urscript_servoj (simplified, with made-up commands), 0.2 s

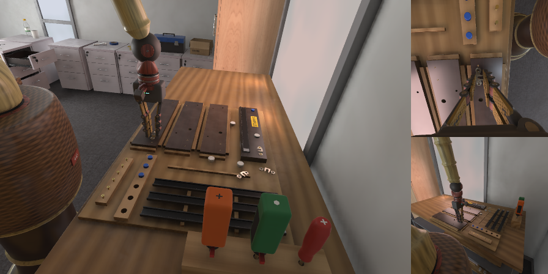R joints -9 11 39 110 0 19 -66, 450 64 63, 0 0 -100, -96 27 0, 18. Torso joints 276. Base. Camera 494 -615 487, 18 81 -55, 98 -17 6
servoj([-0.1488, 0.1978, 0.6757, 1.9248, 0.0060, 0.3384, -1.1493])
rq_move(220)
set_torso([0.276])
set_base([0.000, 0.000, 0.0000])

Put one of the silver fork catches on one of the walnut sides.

servoj([-0.1463, 0.1972, 0.6771, 1.9265, 0.0062, 0.3359, -1.1515])
rq_move(242)
set_base([0.000, 0.000, -0.0001])
